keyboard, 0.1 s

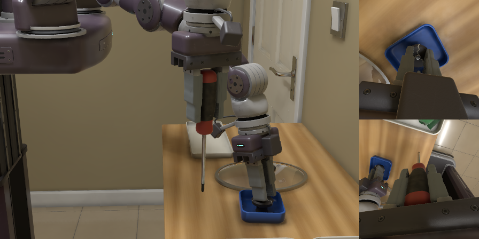R 39 215 710, -1 100 0, -88 0 -48, 30. L 168 429 863, 17 97 -18, -71 -1 -71, 20. Base. Camera 476, 0 31 95, 100 0 0

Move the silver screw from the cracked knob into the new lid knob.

R> x30
